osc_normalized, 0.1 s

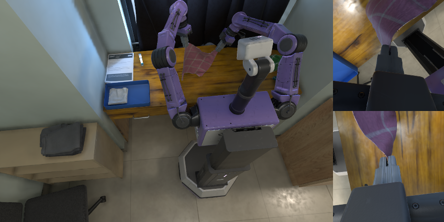R 559 -51 267, -4 41 -91, 100 5 -3, 2. L 539 165 350, -17 -20 -96, -71 -66 26, 2. Base. Camera -342 318 1179, 47 0 -88, -8 -100 -4

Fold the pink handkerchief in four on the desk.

[-0.004, -0.012, 0.020, -0.068, -0.009, -0.011, 1.00, 0.004, 0.004, -0.028, -0.024, -0.049, -0.105, 1.00, 0.000, 0.000, 0.000]
